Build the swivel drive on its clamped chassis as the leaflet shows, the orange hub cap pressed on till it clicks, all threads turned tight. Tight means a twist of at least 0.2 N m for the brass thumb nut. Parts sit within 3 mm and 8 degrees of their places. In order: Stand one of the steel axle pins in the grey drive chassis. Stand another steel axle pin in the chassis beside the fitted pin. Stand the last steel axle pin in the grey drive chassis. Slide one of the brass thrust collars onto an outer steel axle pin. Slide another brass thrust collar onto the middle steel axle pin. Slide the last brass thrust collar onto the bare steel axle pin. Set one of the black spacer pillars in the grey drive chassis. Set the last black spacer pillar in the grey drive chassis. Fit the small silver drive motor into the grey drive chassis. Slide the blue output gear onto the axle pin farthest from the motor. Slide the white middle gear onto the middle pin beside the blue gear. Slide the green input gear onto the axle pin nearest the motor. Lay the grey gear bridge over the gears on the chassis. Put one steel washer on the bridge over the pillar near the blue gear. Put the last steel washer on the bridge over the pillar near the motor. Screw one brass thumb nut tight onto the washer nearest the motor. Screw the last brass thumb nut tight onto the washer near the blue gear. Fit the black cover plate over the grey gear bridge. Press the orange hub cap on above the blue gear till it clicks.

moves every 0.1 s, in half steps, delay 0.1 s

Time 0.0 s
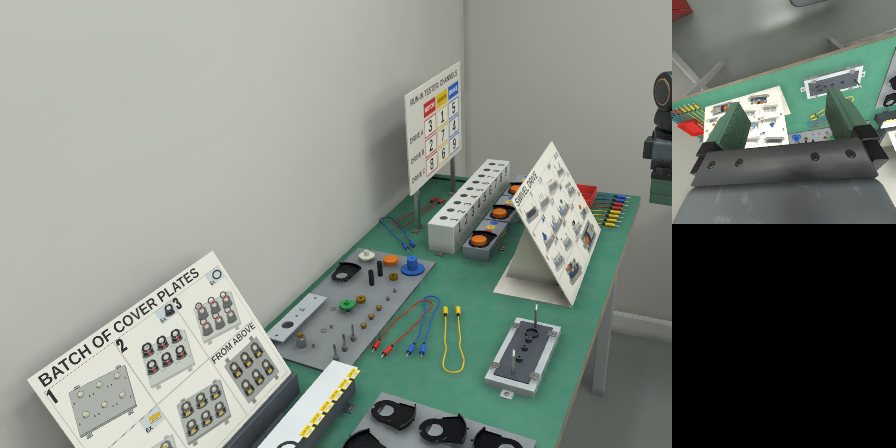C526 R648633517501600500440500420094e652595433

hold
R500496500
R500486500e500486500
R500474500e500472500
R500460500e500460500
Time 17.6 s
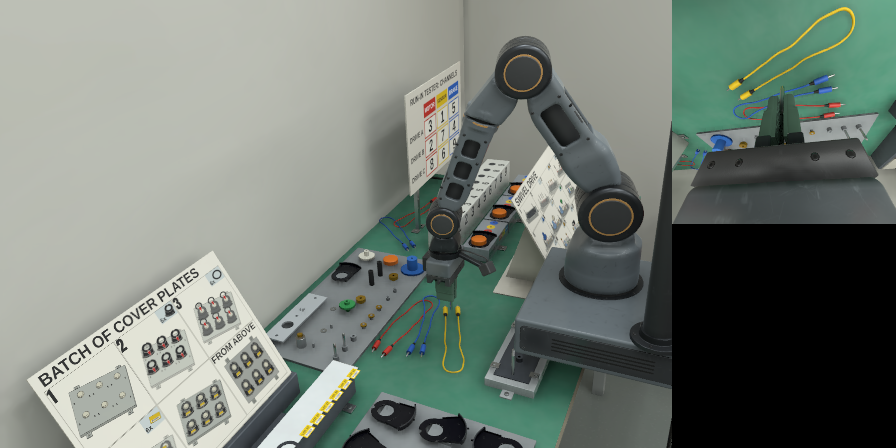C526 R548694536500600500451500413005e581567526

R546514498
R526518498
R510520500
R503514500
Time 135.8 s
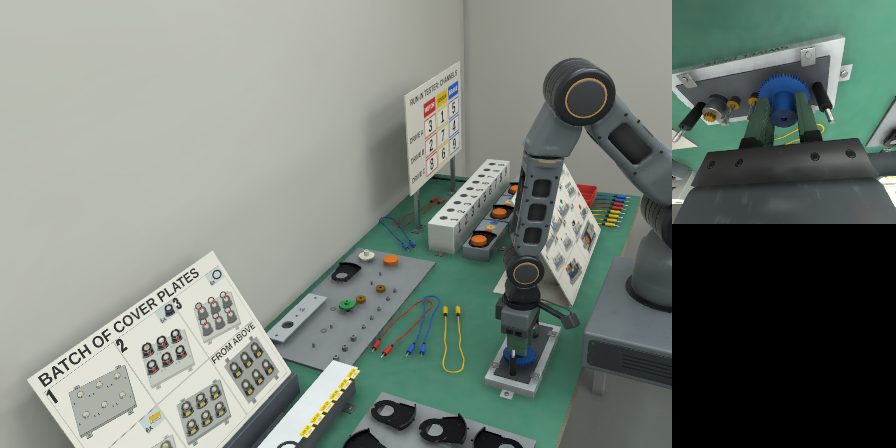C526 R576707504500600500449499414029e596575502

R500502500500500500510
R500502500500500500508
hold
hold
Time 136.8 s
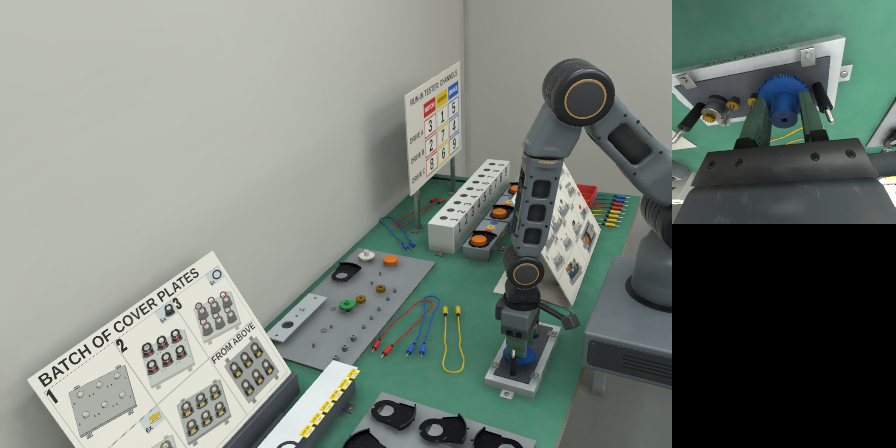C526 R576707504500600500449499414037e597574502

R496446514500502500500
R489438532500504500500
R479456563500506500500
R467482590500508500500
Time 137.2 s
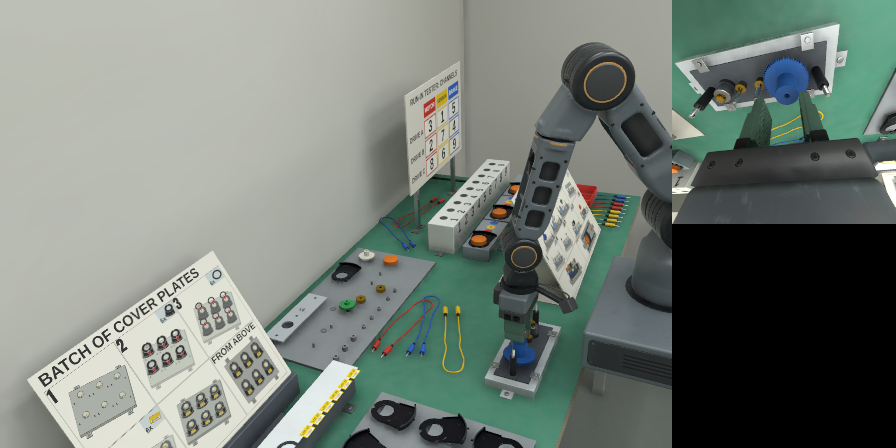C526 R574696509499600499448499415033e606568505

R461502605502508499500
R462510607502508499500
R464514605502508499500
R461516608500506500500
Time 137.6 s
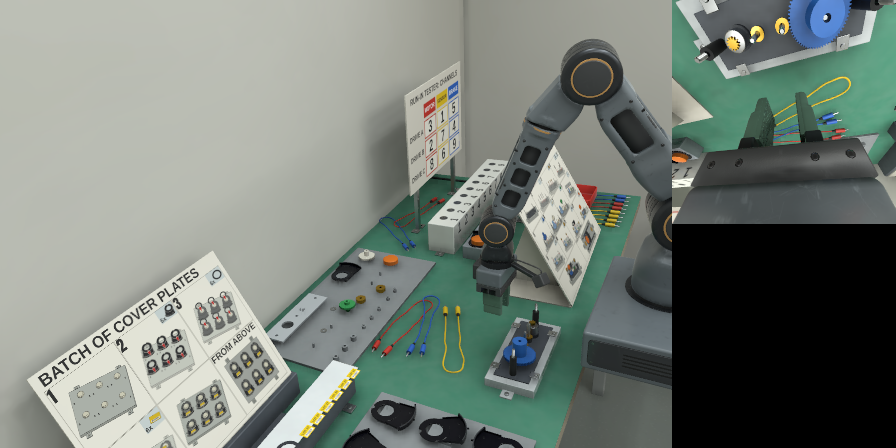C526 R567696530500600499443499418030e603572517

R459516606500506500500
R461514608503506500500
R461514608503506500500
R461516608502506499500
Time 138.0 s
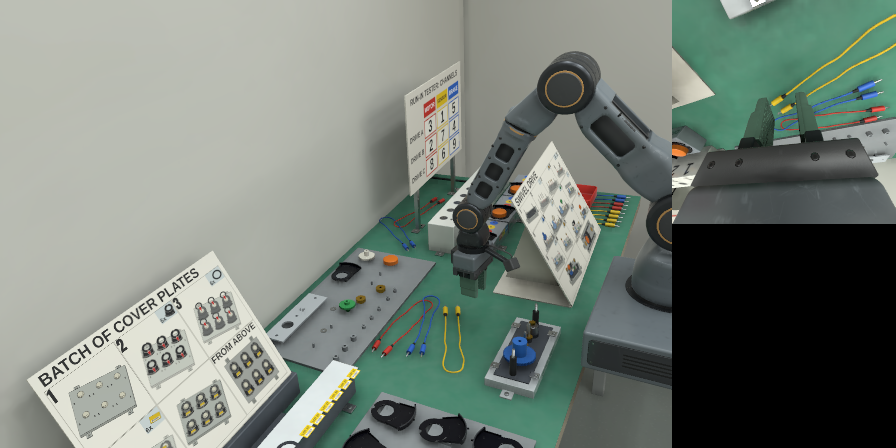C526 R559699553500600500439500421030e599580529

R461516605500506500500
R461516605501506502500
R461514605501506502500
R462514604502506499500
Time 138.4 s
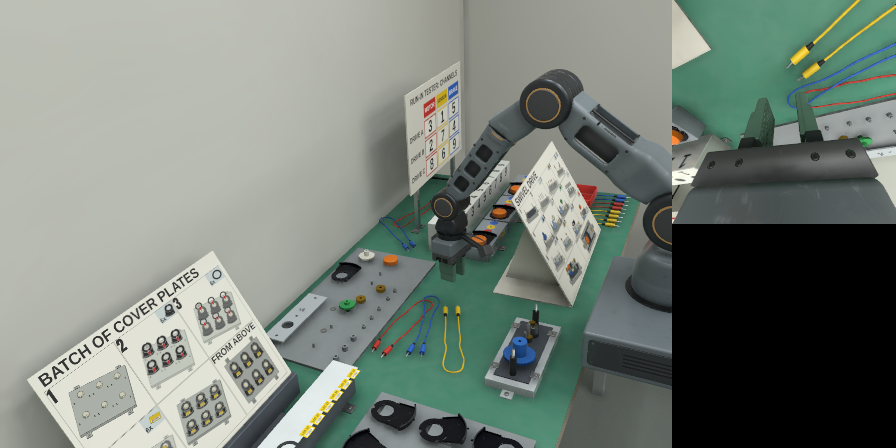C526 R551702575500600499436500424030e595592541

R462514604502506499500
R463514601501506502500
R465514591501506502500
R468514579501508502500
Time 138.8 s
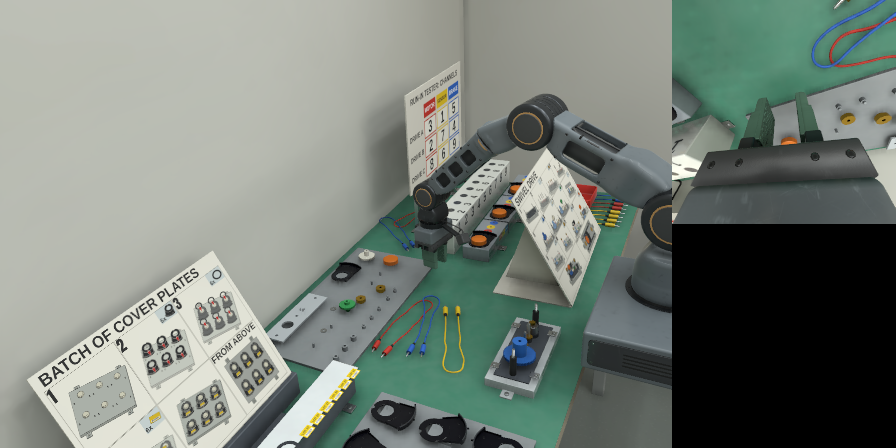C526 R544705597501600499432500427030e593608550

R474516564
R480518549502506499500
R488522527502504499500
R496522511
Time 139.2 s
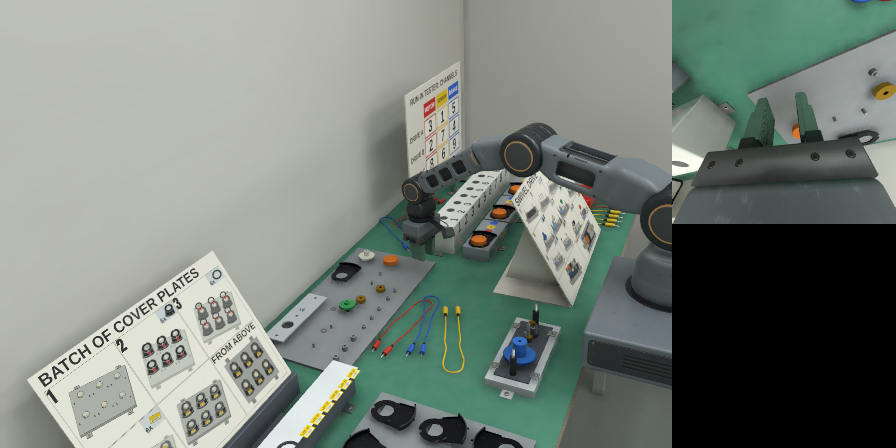C526 R540708610501600500429501430030e591623555

R500514503
hold
hold
hold
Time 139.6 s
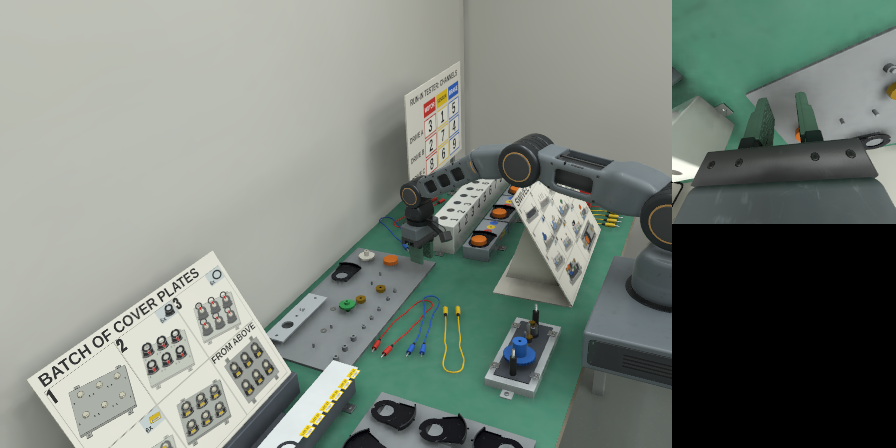C526 R539711611501600500429501430030e591625555

B504500500
B514500500
B529500500
B544500500
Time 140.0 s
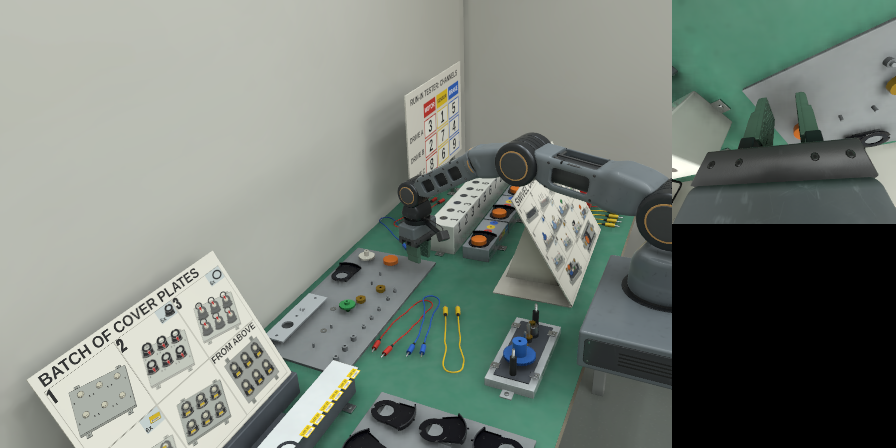C526 R535710613501600500429501430030e586624558

B554500500
B558500499
B559500499
B554500500
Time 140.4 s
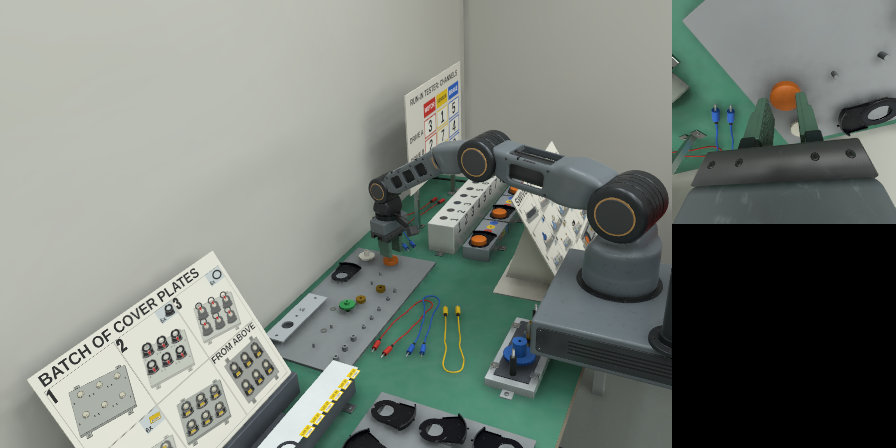C526 R514711626501600500429501430030e566624570

B544500500
B531500500
B516500500
hold
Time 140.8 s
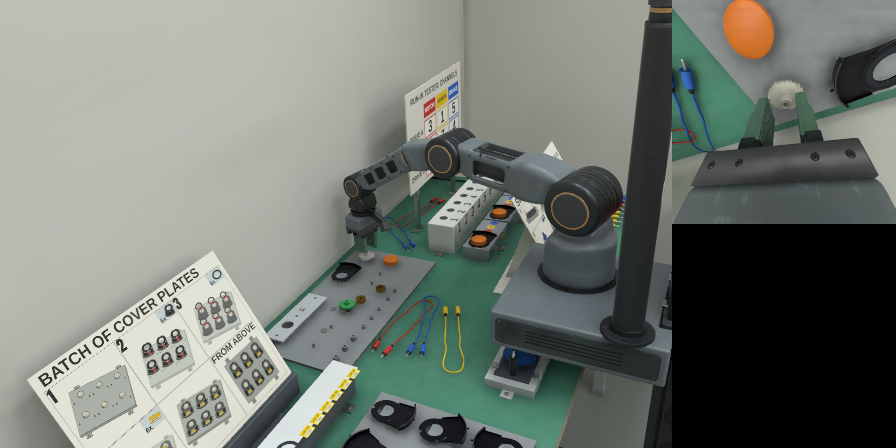C526 R502711634501600500429501430030e554625578

hold
hold
hold
hold
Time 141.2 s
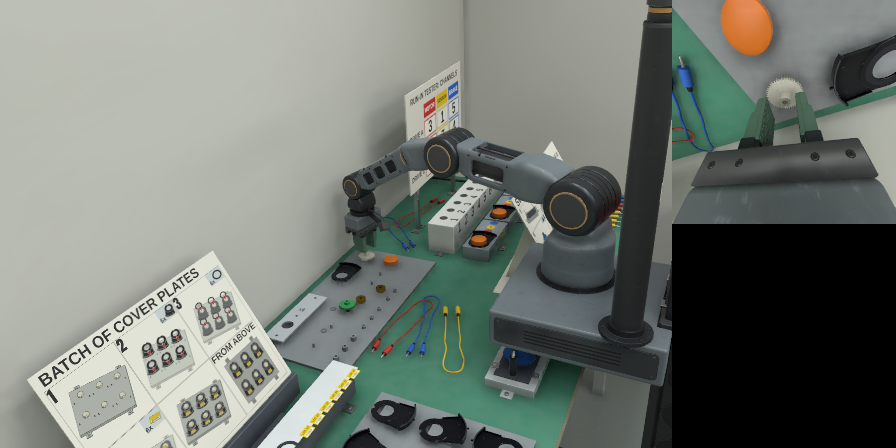C526 R502711634501600500429501430030e554625578

hold
hold
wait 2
R498512501
R497522500
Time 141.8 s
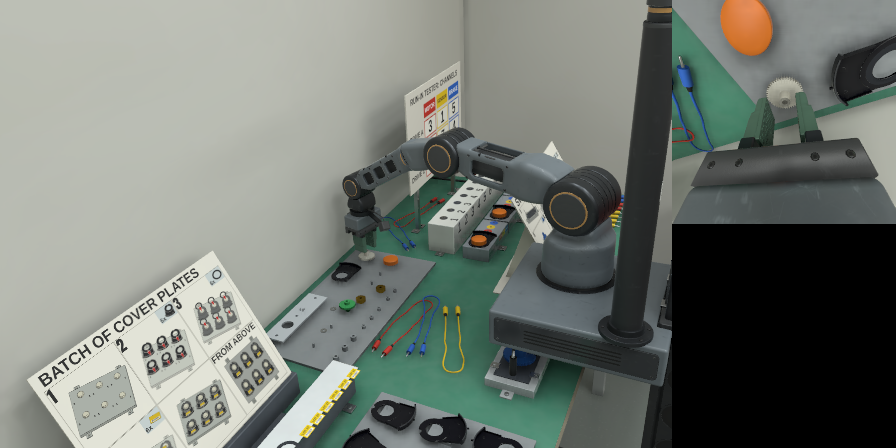C526 R502711634501600500429501430030e554625578

R499526498
R500520500
R500510500
R500504500
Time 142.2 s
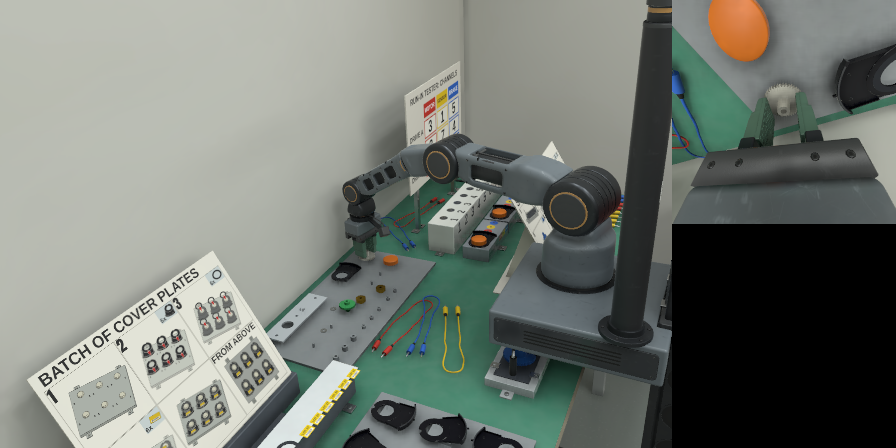C526 R502715634501600500429501430030e554629578

hold
R500500500500500500477
hold
hold
hold
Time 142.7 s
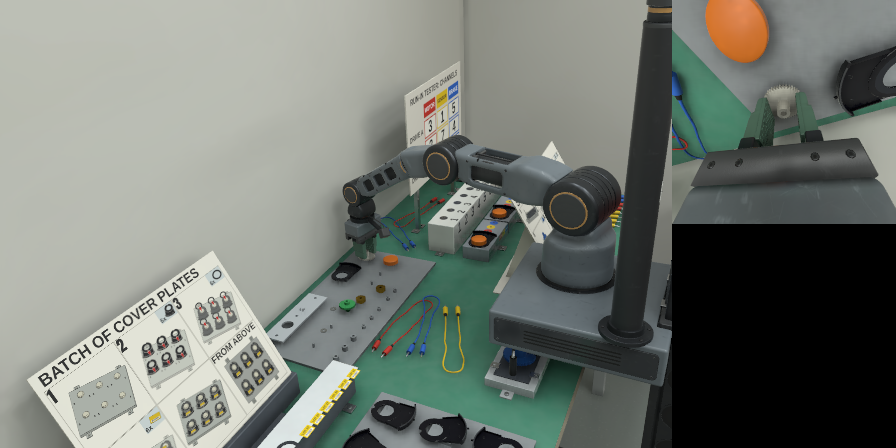C526 R502716634501600500429501430021e554629578

hold
hold
hold
hold
R500486500
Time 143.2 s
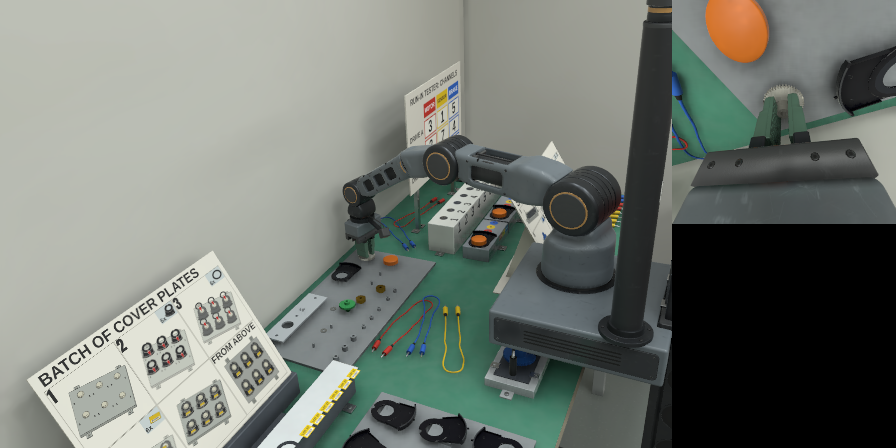C526 R502716634501600500429501430013e554629578

R502468499
R505448491500506500500
R510438477500512500500
R521446450500522500500
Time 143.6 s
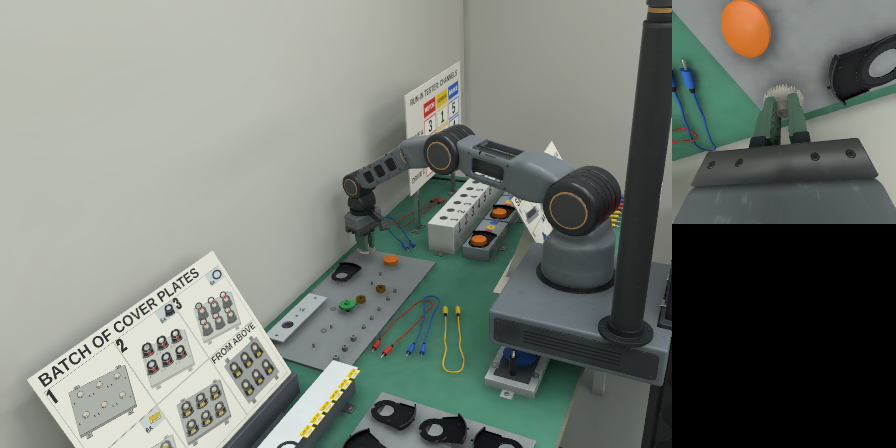C526 R503706631501600500426501433013e555618576

R534460424499530498500
R542474408499532498500
R544482401499532498500
R546488400499530498500
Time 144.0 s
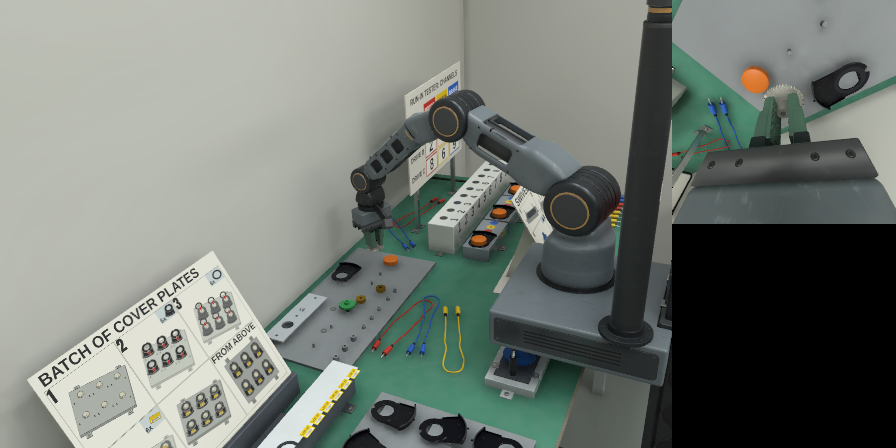C526 R511700613501600500413501451013e558597568

R544488401499528498500
R544488401499526498500
R544488401500524500500
R544488401498524501500
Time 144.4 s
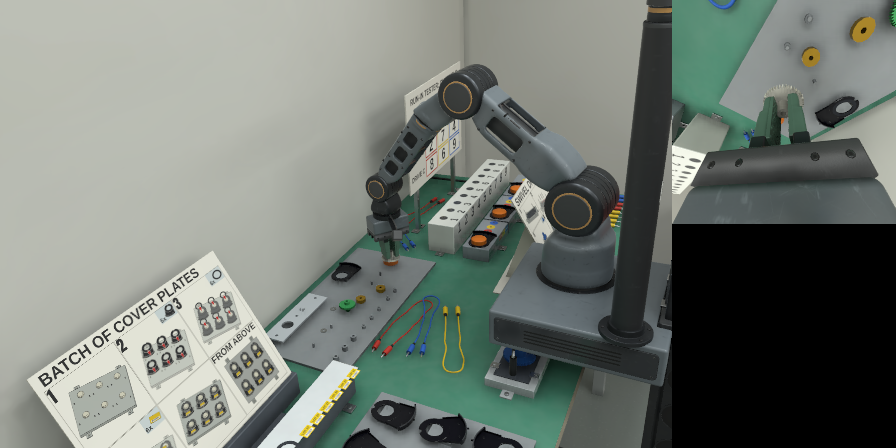C526 R520697592501600501405501469013e562583558

R546488400497524500500
R544488401499524498500
R544488401499526498500
R544486401499526498500
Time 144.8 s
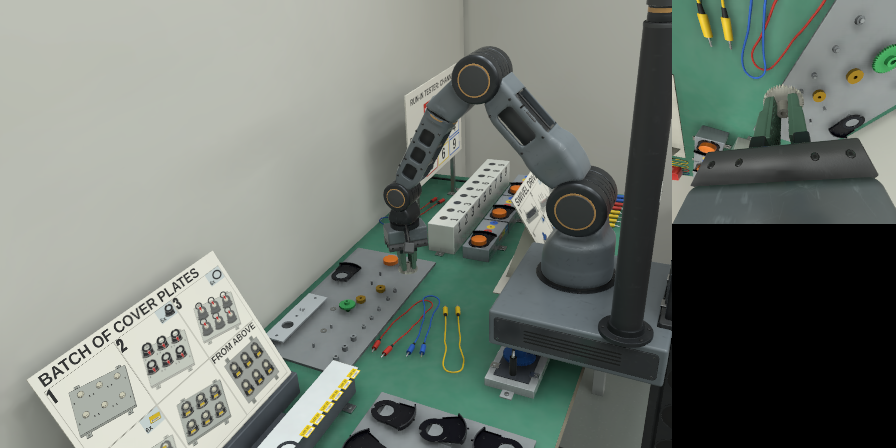C526 R529694571501600500401501487013e567573547

R544486404500526500500
R542488405500526500500
R542488408497528500500
R536490417497528500500
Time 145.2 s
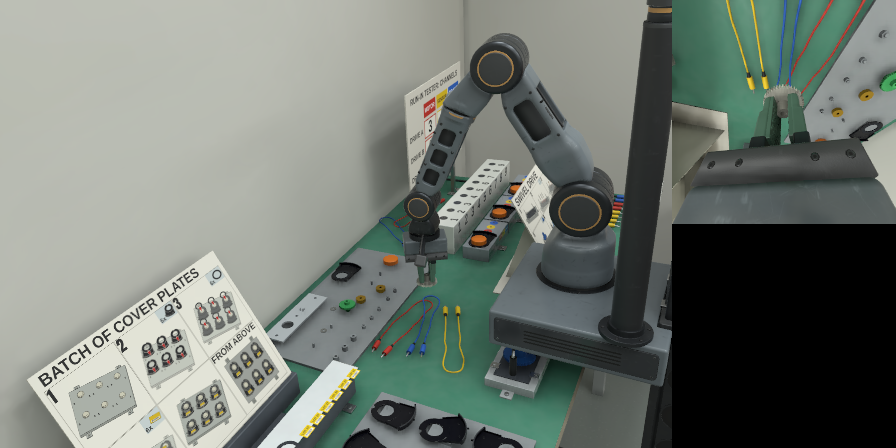C526 R538692550501600500400501507013e573567536

R532492428498526501500
R524500443500524500500
R518508458499520498500
R510516477499512498500
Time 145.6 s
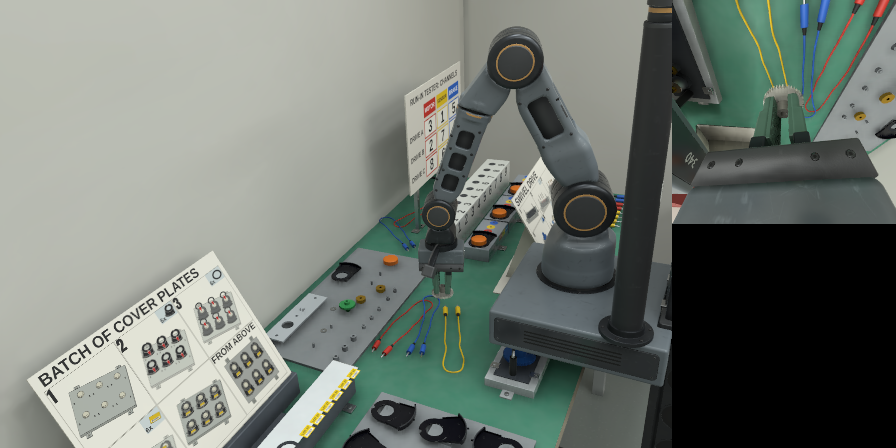C526 R543691538501600500403501524013e576564530

R503520490
R500514497500502500500
hold
hold
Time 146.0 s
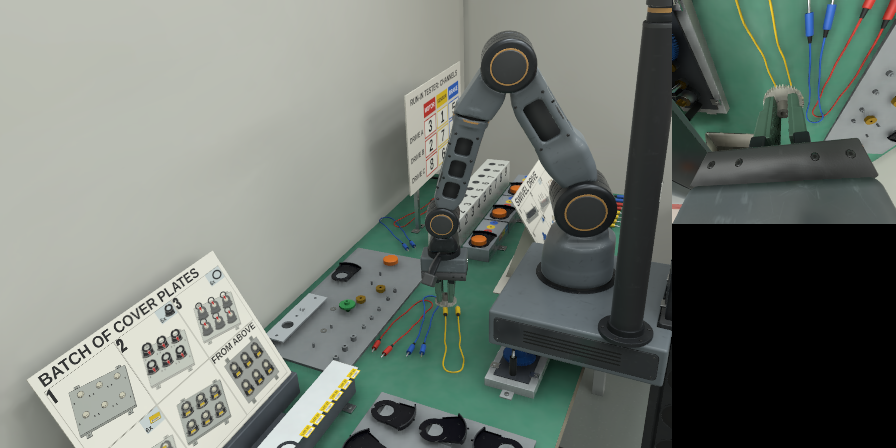C526 R543694536501600500404501527013e574566530

B499500500
B492500500
B479500500
B464500500
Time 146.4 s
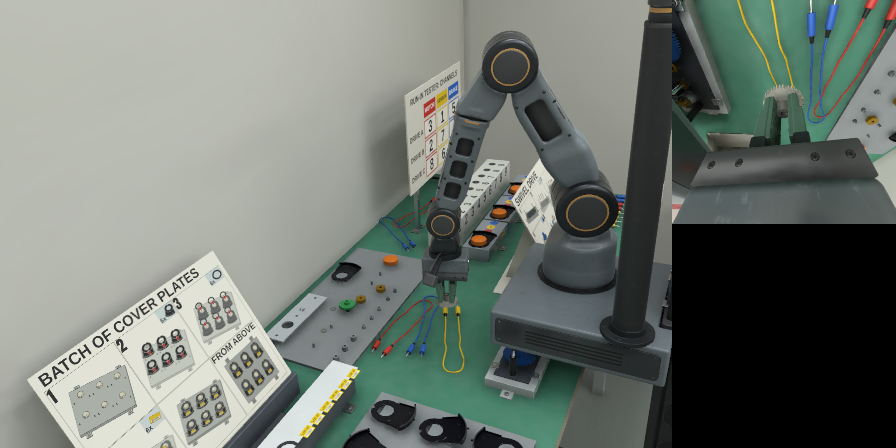C526 R546694535501600499404501527013e577566528

B451500500
B444500500
B441500499
B444500499
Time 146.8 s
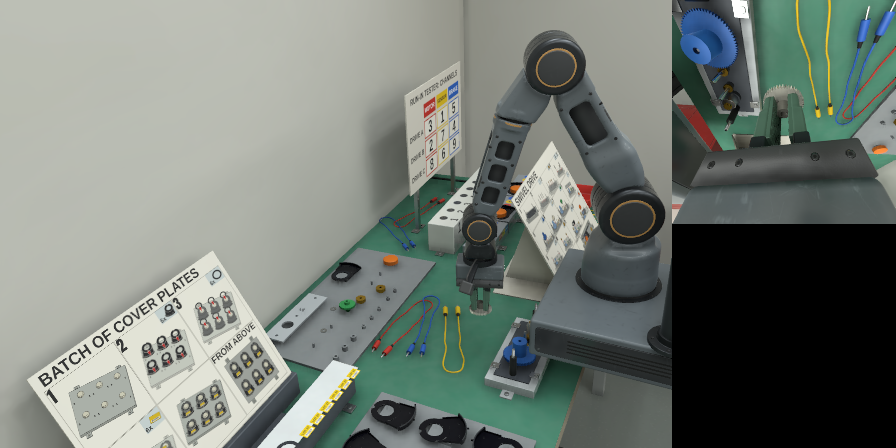C526 R566694523501600500404501527013e596566516

B450500499
B461500500
B475500500
B490500500
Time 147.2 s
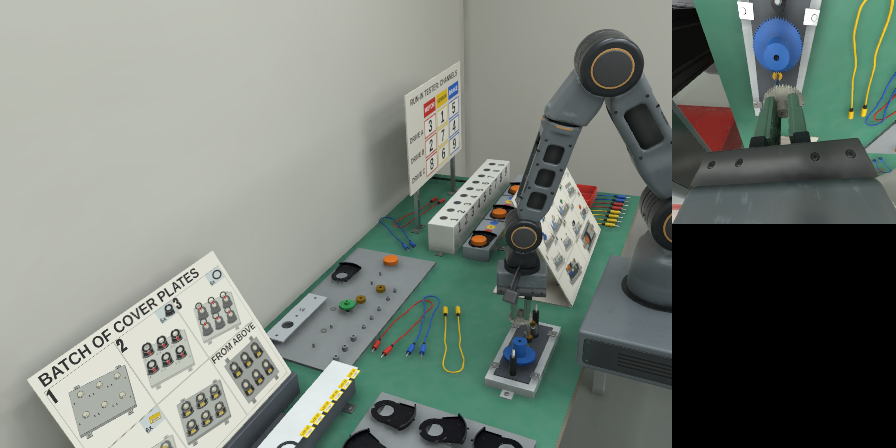C526 R581694514501600500404501527013e611566507

hold
hold
hold
hold
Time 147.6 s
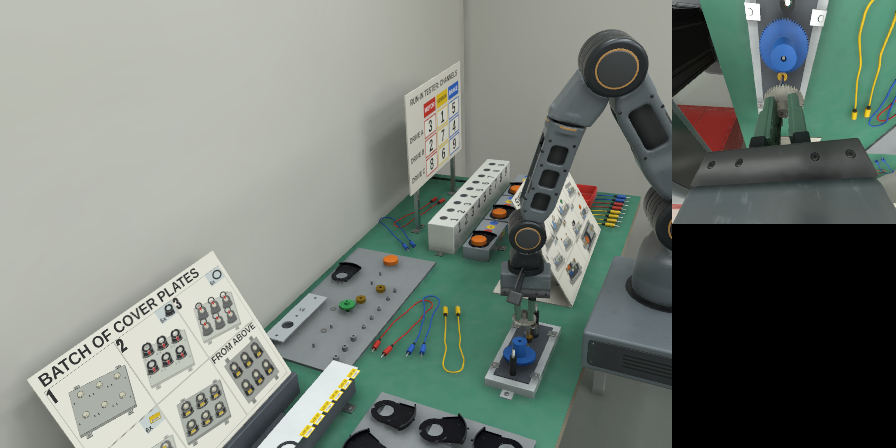C526 R581694514501600500404501527013e611566507

hold
hold
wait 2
R502510499
R503522500
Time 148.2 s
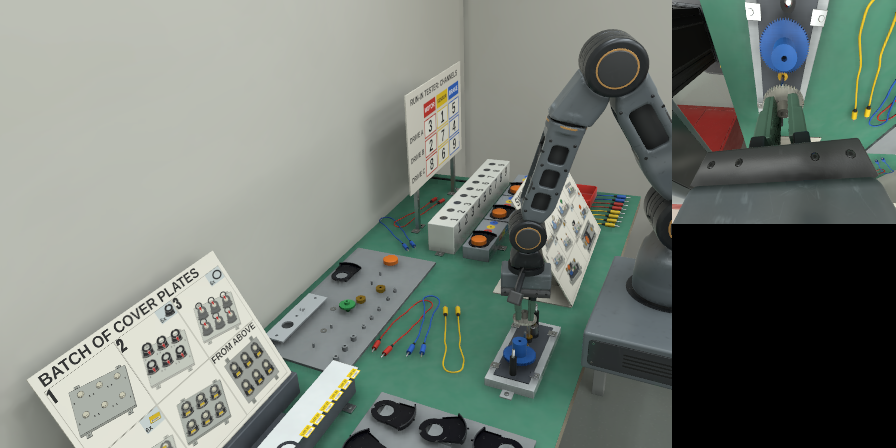C526 R581694514501600500404501527013e610566507

R503526500
R502520499
R502510499
hold
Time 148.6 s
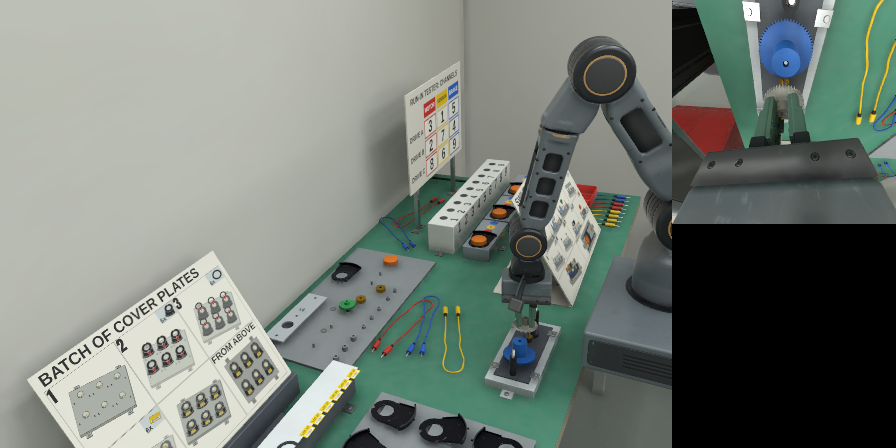C526 R581699513501600500404501527013e606568508

R500504500
R500510500
R500518500
R500526500
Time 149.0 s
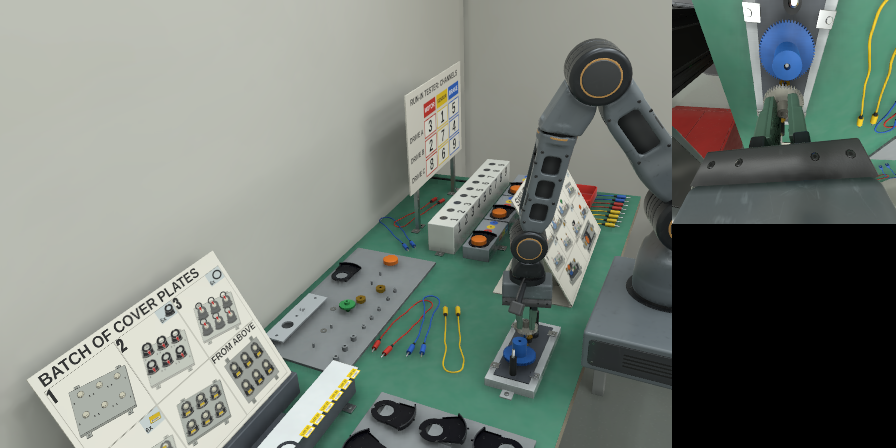C526 R581701513501600500404501527013e604570508

R500530500
R500530500
R500524500
R500518500
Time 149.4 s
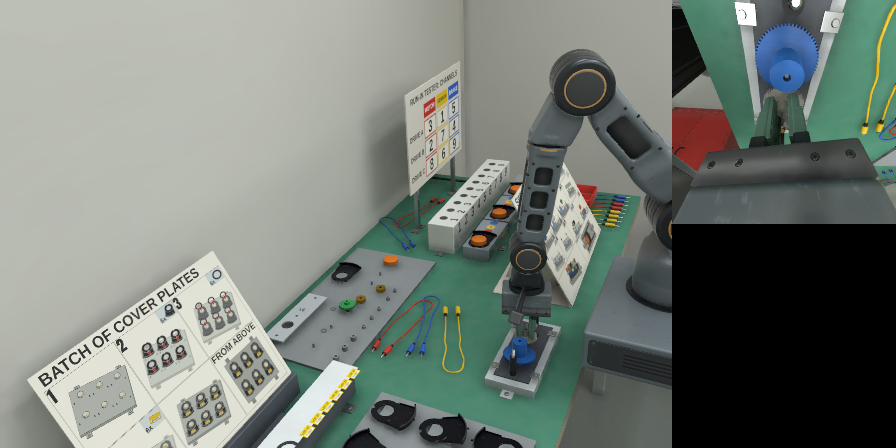C526 R581707513501600500404501527013e597575509

hold
hold
R500502500
hold
R500502500500500500510
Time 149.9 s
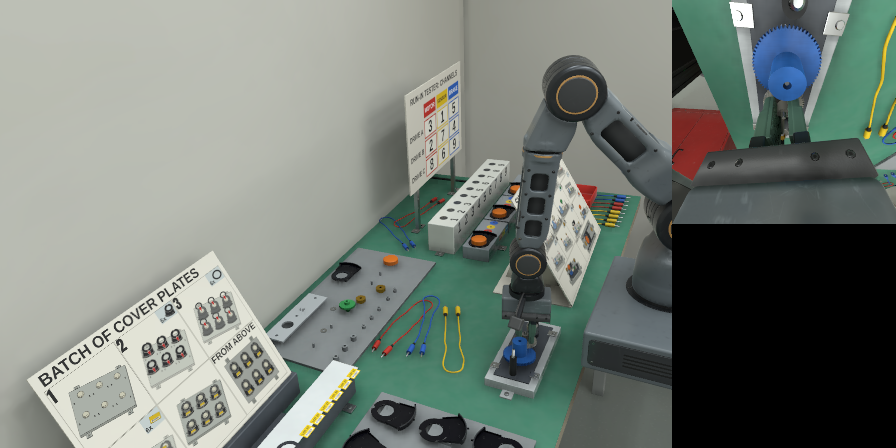C526 R581708513501600500404501527013e596575510

R500502500500500500508
hold
hold
hold
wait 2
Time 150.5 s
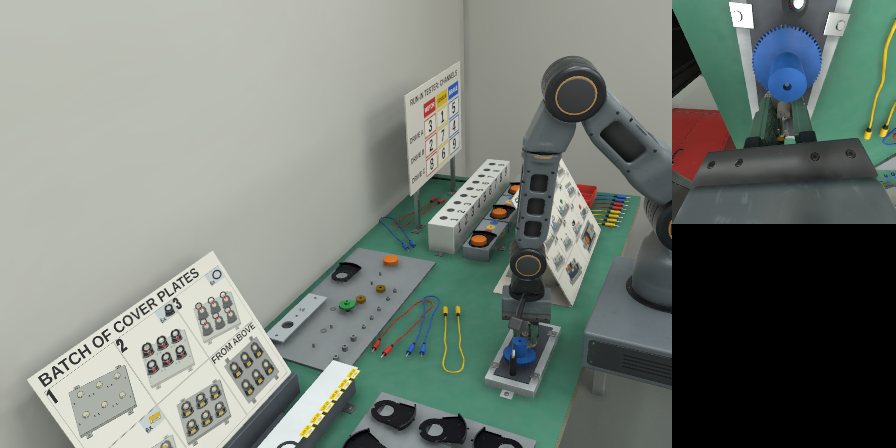C526 R581709513501600500404501527021e596576510

hold
R500484500
R498468501
R492452506500494500500
R482444512500486500508
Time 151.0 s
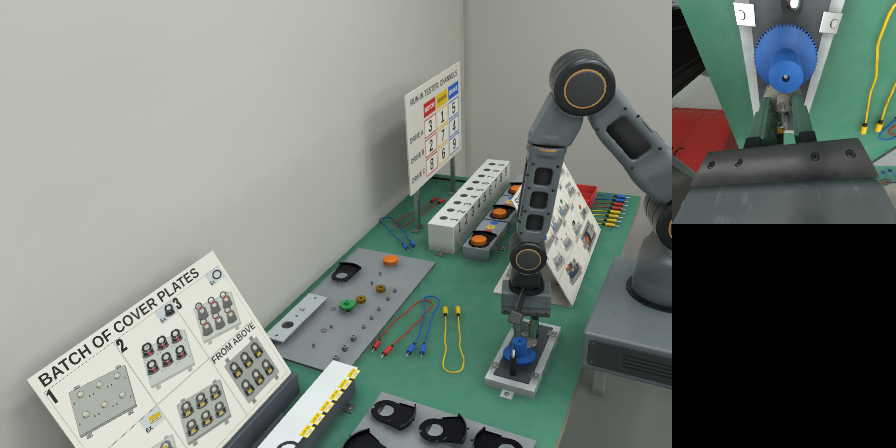C526 R581703514501600500403501526021e602571509

R457454527500476500500
R436474541500468500500
R420494551500466500500
R414506553500468500500
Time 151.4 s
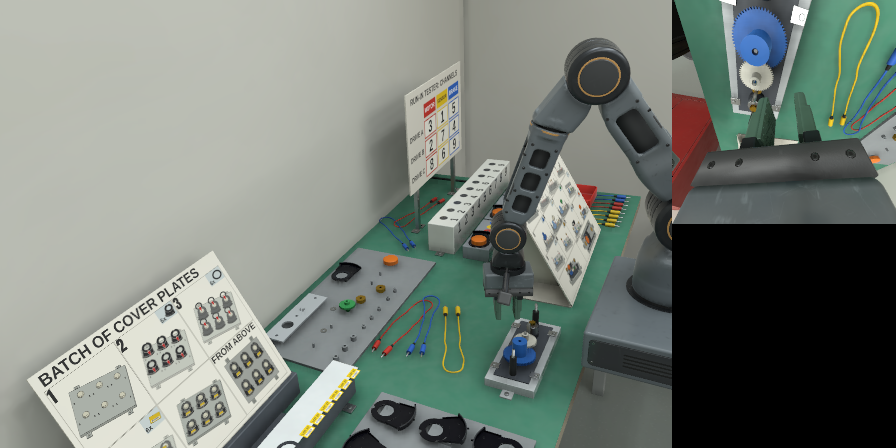C526 R568696522501600500400501505029e604570511

R411512556500468500500
R410514557500470500500
R410514557500472500500
R410514554501472502500
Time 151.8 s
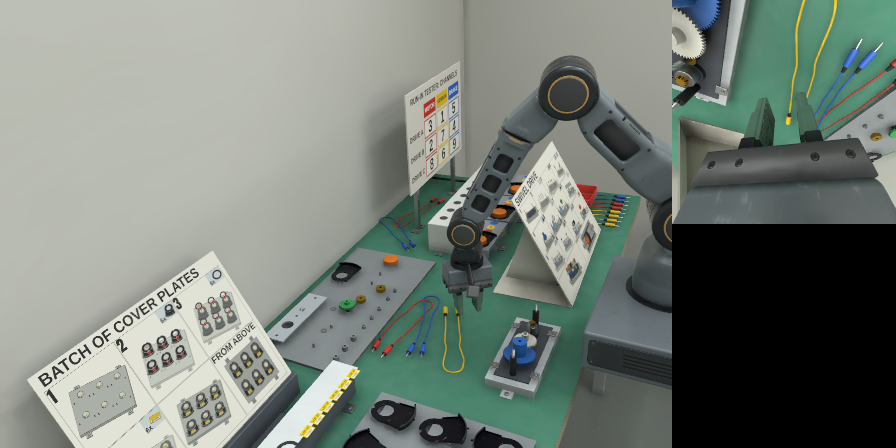C526 R550699534501600499402501483029e594579517

R410514554501472502500
R411512556501472502500
R411512556501472502500
R413512554501472502500
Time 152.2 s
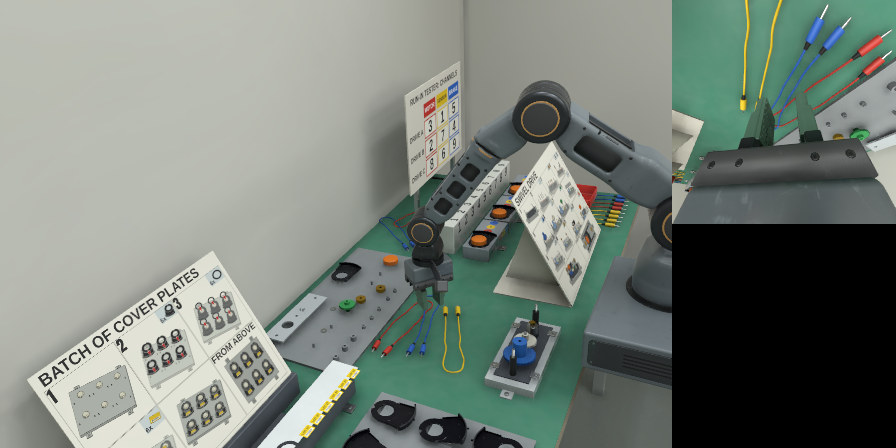C526 R531702546501600500407501463029e585591523

R412512553500472500500
R416512552500470500500
R427512546500470503500
R436510538500472503500
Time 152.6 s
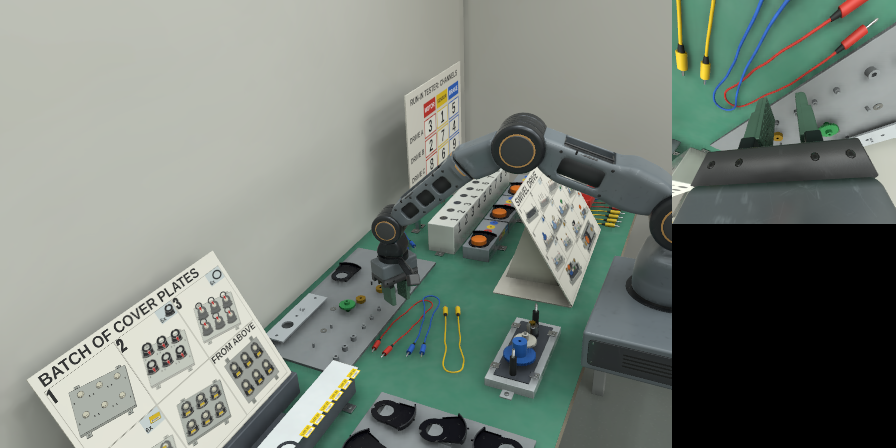C526 R514704557501600500418501443029e578608528

R448512531501476502500
R460518524501480502500
R477522513501486502500
R491520505
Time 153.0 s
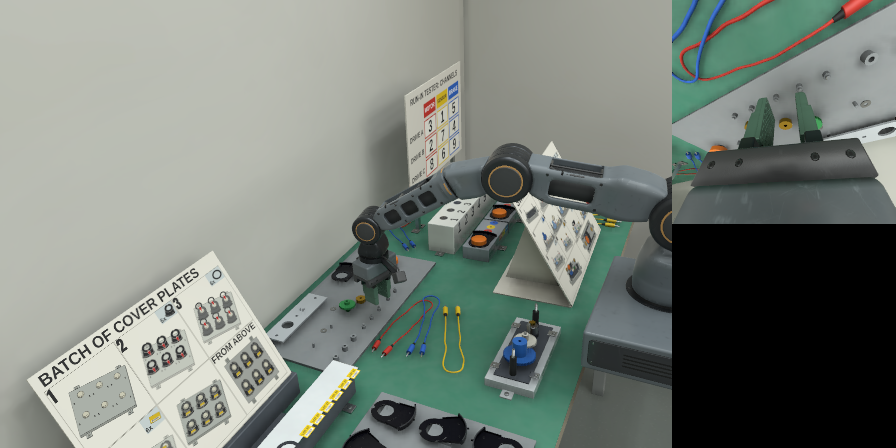C526 R506708562501600500427501432029e575623530

R498512501
hold
hold
hold
R500500500500498500500 B501500500
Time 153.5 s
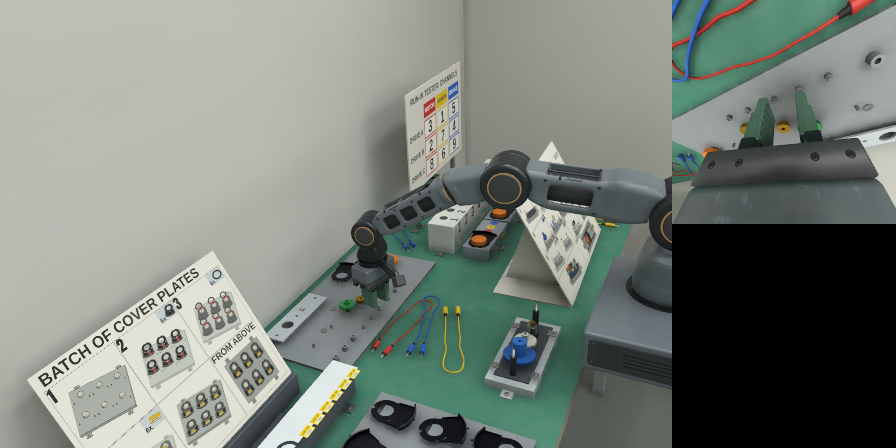C526 R505710563501600500427501431029e575624530

B510500501
B524500502
B539500504
B544500505
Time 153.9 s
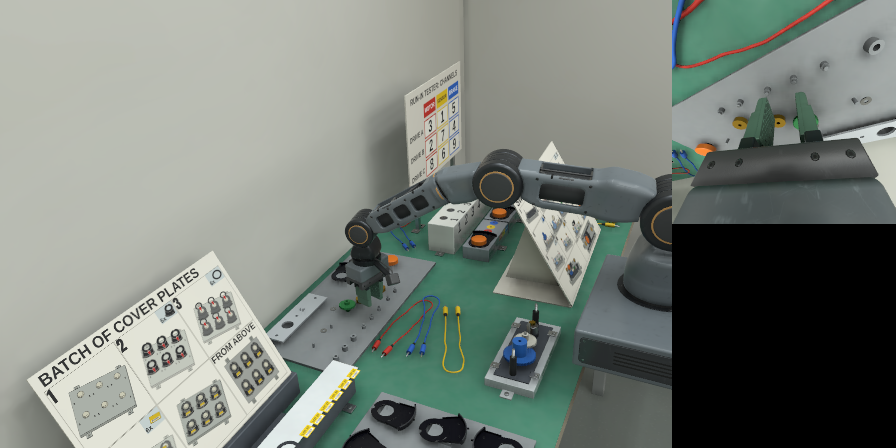C526 R498710567501600501428501430029e567624535

B541500505
R500498500 B527500503
R502496499
hold
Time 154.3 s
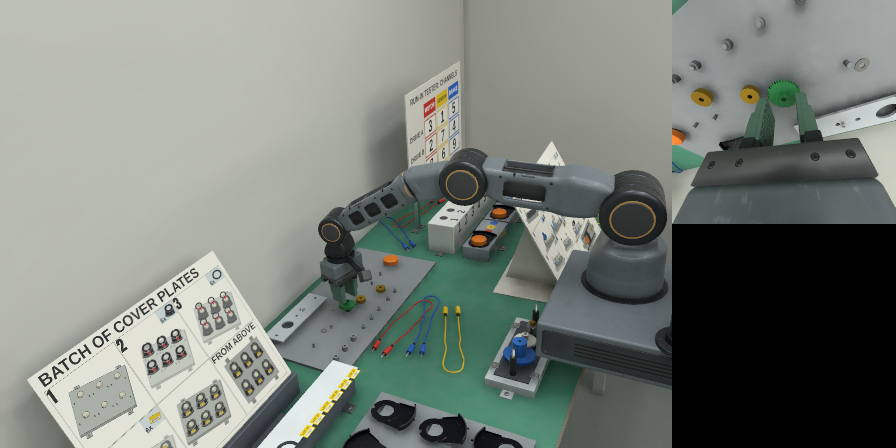C526 R486710572501600500429501430029e556624540

hold
hold
hold
hold
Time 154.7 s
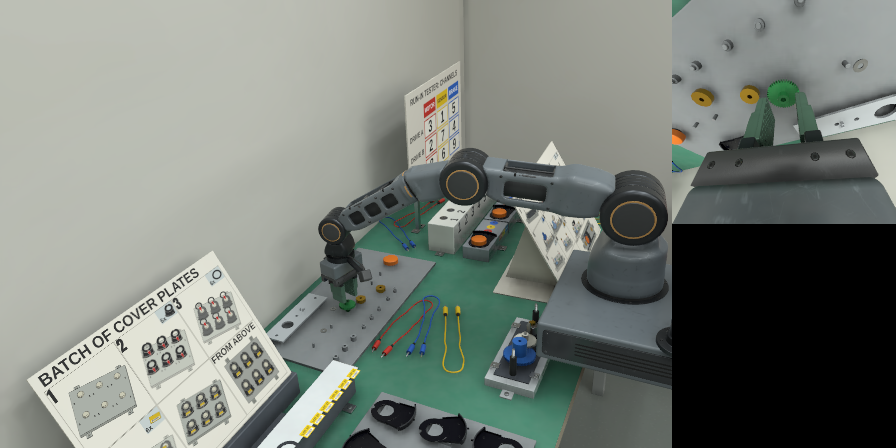C526 R486710571501600500429501430029e556624540

hold
hold
hold
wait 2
R500510500
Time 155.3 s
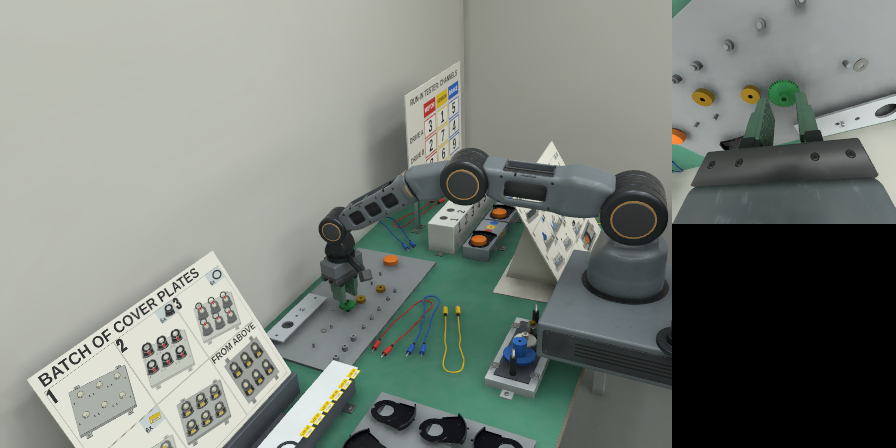C526 R487710571501600500429501430029e556624540

R500520500
R502524499
R500518500
R500510500
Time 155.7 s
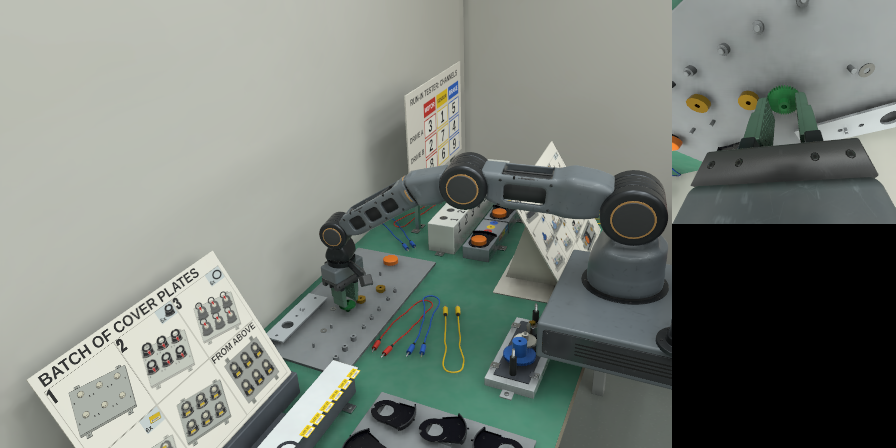C526 R487714571501600500429501430029e556627540

hold
hold
R500498500500500500477
hold
hold
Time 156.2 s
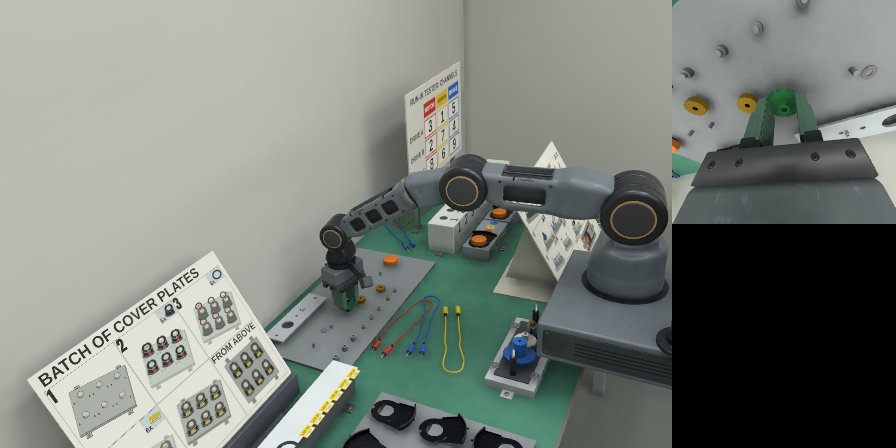C526 R487714571501600500429501430029e556628540

R500500500
hold
hold
hold
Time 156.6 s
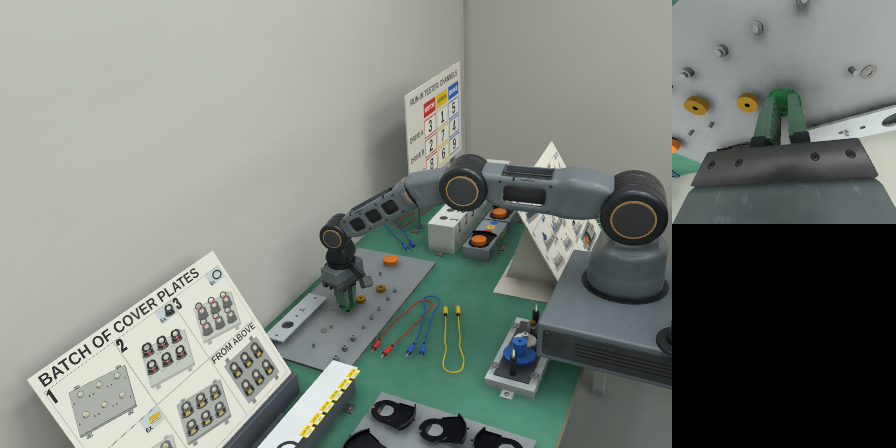C526 R487714571501600500429501430013e556628540

hold
R500486500
R500470500
R502448499
R511436494500498500500
R533432484500496500500
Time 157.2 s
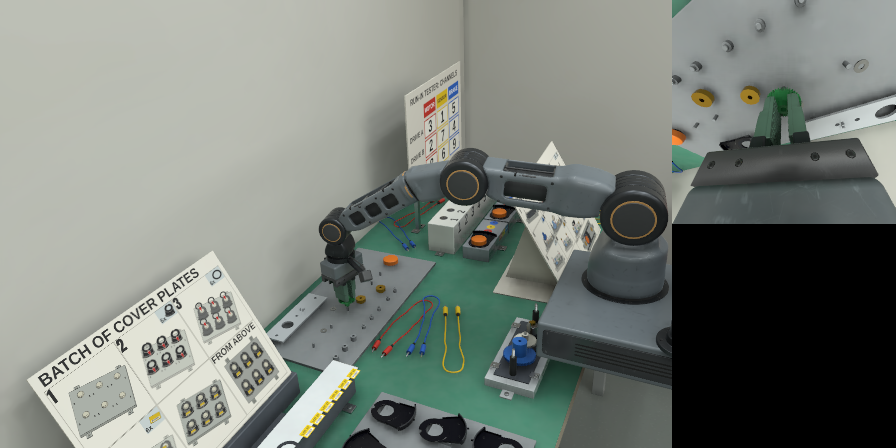C526 R487706571500600501429501430013e557619539

R559440472499492498500
R579460461499490498500
R591480454500490500500
R596490454502492499500
